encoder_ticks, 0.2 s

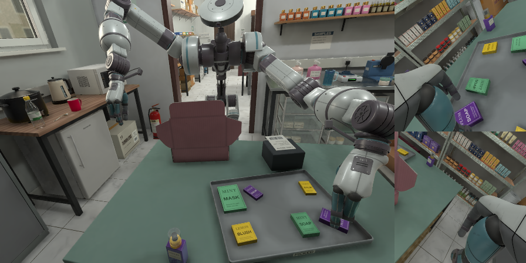R joints 16 133 -9 120 78 -18 58, 657 -450 170, 0 0 -100, 100 0 0, 16, tips 21 33 153, 23 83 155, 9 54 93. L joints 98 24 -34 45 60 -69 -31, 1028 289 47, 0 -1 -100, -83 56 -1, 38, tips 21 -18 153, 22 -98 155, 9 -54 93. Torso joints 365. Base. Camera 1409 -10 479, -89 -12 -45, -10 99 -7
2231,3565,1944,3408,2938,1841,2705,16,21,33,153,23,83,155,9,54,93,3159,2316,1657,2556,2733,1267,1696,38,21,-18,153,22,-98,155,9,-54,93,365,0,0,2048

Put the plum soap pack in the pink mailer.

2231,3565,1944,3408,2938,1841,2705,16,21,33,153,22,84,155,9,55,93,3153,2316,1658,2560,2732,1270,1697,39,21,-18,153,22,-99,155,8,-54,93,365,0,0,2048
